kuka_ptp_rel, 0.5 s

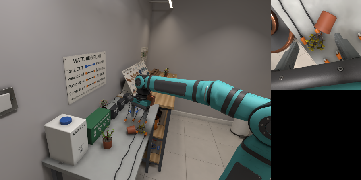R joints 52 -11 110 7 83 75, 377 -354 969, 8 11 -99, 80 -61 0, 76. Camera 435 368 1420, -4 -93 -35, -100 2 6

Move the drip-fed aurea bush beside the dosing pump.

PTP_REL {A1 5.84, A2 -1.44, A3 4.64, A4 13.26, A5 -7.49, A6 15.65}
